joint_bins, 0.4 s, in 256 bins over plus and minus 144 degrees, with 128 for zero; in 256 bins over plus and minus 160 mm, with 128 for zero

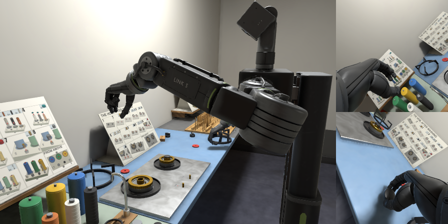R joints 71 105 -120 107 131 -11 -64, 298 -478 44, 0 0 -100, 94 35 0, 26, tips 13 19 105, 20 57 105, 5 58 105, -8 33 49, -18 33 44. L joints 96 103 -75 125 91 -51 11, 439 379 400, 34 -9 -94, -91 24 -35, 22, tips 13 -22 104, 20 -56 105, 5 -56 105, -8 -34 55, -18 -33 50. Torso joints 775. Base. Camera 50 998 555, 35 -91 -21, -94 -35 0

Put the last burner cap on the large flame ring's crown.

106 131 153 137 110 128 153 35 128 128 128 128 128 128 128 128 128 128 129 127 128 129 127 128 128 128 128 128 128 128 68 128 128 128 128 128 128 128 128 128 128 128 128 128 128 128 128 128 128 128
